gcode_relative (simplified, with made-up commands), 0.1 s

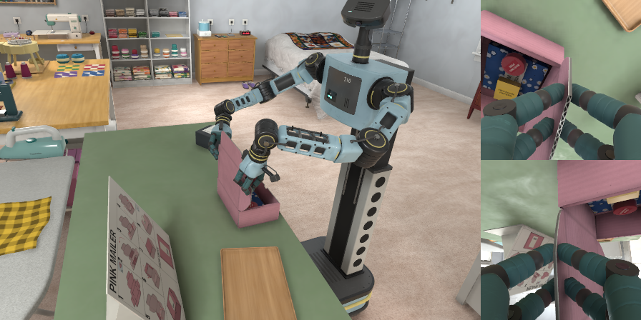R 600 -70 1015, 38 75 -54, -89 46 1, 0, tips 18 -9 130, 19 3 129, -19 9 130, -19 -4 129. L 613 213 1045, 11 -28 -95, 91 41 -2, 0, tips 18 10 129, 19 -3 129, -19 -12 130, -19 1 128. Base. Camera 1009 1032 1655, -36 -79 -49, -92 39 4

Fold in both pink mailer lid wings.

T1 G91 G1 X-3.7 Y1.7 Z0.9 A0.3 B0.1 C-4.8 S0.0
T2 G91 G1 X-2.8 Y-1.5 Z0.1 A0.0 B0.0 C4.3 S0.5
